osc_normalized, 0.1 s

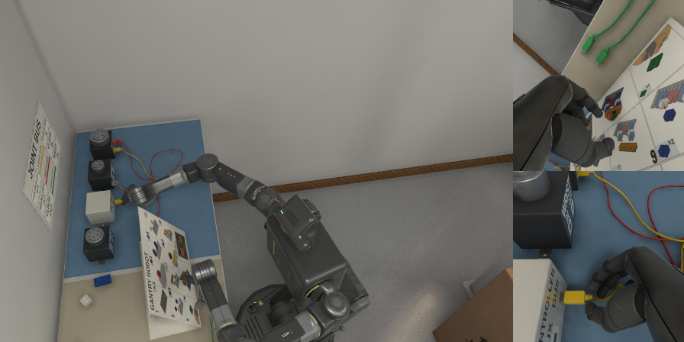R 529 -647 35, 55 -14 -82, -52 -83 -20, 13, tips 15 32 124, 24 60 125, 6 60 126, -10 40 66, -21 39 59. L 403 -132 152, 57 -55 -61, 70 -6 71, 18, tips 15 -24 124, 16 -70 125, 7 -43 74, -10 -40 66, -22 -39 59. Base. Camera 489 536 1652, -28 -54 -79, -90 42 3

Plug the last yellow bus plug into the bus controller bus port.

[0.006, -0.002, 0.001, 0.000, 0.000, 0.000, 0.89, 0.000, 0.006, 0.000, 0.000, -0.012, 0.000, 0.000, -0.012, 0.000, 0.000, 0.000, 0.000, 0.000, 0.000, 0.000, 0.000, 0.000, 0.000, 0.000, 0.000, 0.000, 0.63, 0.000, 0.000, 0.000, 0.000, 0.000, 0.000, 0.000, 0.000, 0.000, 0.000, 0.000, 0.000, 0.000, 0.000, 0.000, 0.000, 0.000, 0.000]
